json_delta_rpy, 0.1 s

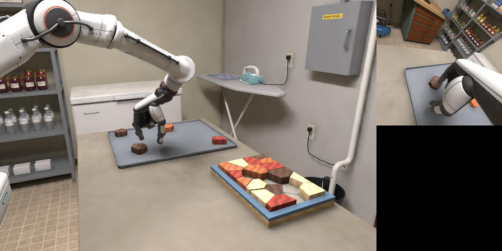R 608 376 917, 2 1 -100, -63 77 0, 40, tips 21 24 177, 22 109 178, 8 61 105, -14 57 94, -30 56 84. Base. Camera 390 -571 1283, 35 88 -32, 93 -37 -2

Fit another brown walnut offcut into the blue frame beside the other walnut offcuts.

{"arm": {"position": {"x": -8.7, "y": 10.4, "z": -3.5}, "rotation": {"roll": -0.5, "pitch": 0.1, "yaw": 2.7}}}
